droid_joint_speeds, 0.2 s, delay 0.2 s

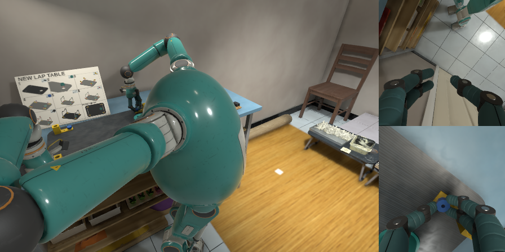R joints 99 96 -106 113 95 -67 136, 378 -420 889, -5 -5 -100, -20 -98 6, 12, tips 0 -15 145, 12 15 146, -12 13 146. L joints 77 104 -53 136 -72 85 -146, 306 316 1017, 0 -1 -100, -94 34 -1, 27, tips 0 23 145, 12 -21 147, -12 -21 147. Torso joints 466. Base. Camera -116 626 1466, 13 -83 -54, -99 -15 -1

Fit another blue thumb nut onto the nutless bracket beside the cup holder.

[-0.03, -0.01, 0.03, -0.01, 0.02, -0.02, 0.64, 1.00, 0.000, 0.000, 0.000, 0.000, 0.000, 0.000, 0.000, 0.000, 0.000, 0.00, 0.00, 0.00, 0.00, 0.00, 0.00, 0.00, 0.79, 0.000, 0.000, 0.000, 0.000, 0.000, 0.000, 0.000, 0.000, 0.000, 0.000, 0.000, 0.000, 0.00]
